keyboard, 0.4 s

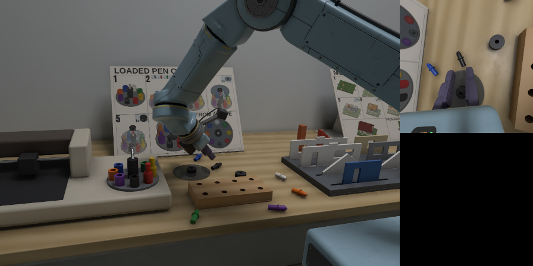R 38 302 803, 52 75 40, 54 8 -84, 21. Camera 358, 1 29 96, 100 -4 0

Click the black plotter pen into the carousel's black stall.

> d1 f6 q11 l6
